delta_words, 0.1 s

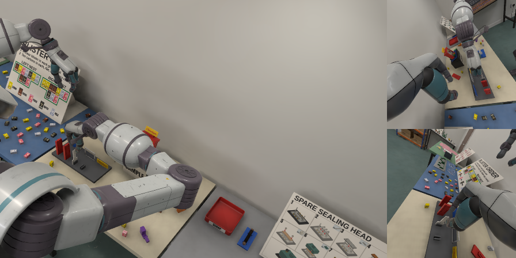R -332 1150 1100, -9 99 5, -69 -10 71, 11, tips 21 36 153, 23 81 155, 8 54 93. L -393 947 1248, 0 100 0, -95 0 30, 16, tips 22 -32 153, 23 -84 154, 9 -54 93. Base. Camera 1274, 11 66 75, 99 -17 0

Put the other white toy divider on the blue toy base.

R left 2 down 6 near 1 ccw 1 close 7t500506500i500496500m500499500 L right 0 tipaway 0 open 1t500501500i500500500m500500500 B500500500
